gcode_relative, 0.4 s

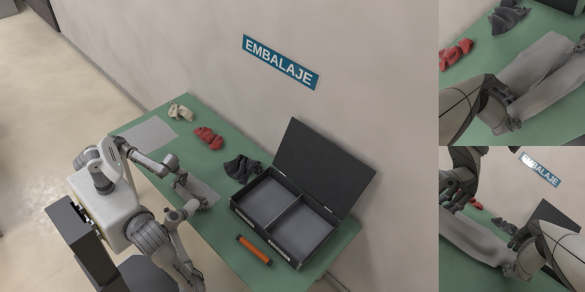R 472 -48 35, 54 3 -84, 84 3 55, 37, tips 14 24 134, 25 78 135, 6 78 136, -11 78 132. L 471 145 27, -39 -1 -92, -92 -4 39, 32, tips 14 -24 135, 25 -72 136, 6 -73 136, -11 -65 131. Base. Camera -128 -791 1603, 47 47 -75, 73 -69 2

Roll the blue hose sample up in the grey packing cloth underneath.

T1 G91 G1 X1.7 Y0.0 Z-1.4 A-0.5 B12.9 C-0.1 S55.4
T1 M100 (thumb) -0.8 -8.7 -0.2
T1 M100 (index) 0.1 8.6 0.4
T1 M100 (middle) 0.0 9.1 0.1
T1 M100 (ring) 0.0 9.0 0.0
T2 G91 G1 X0.0 Y0.0 Z0.0 A0.0 B0.0 C0.0 S16.9
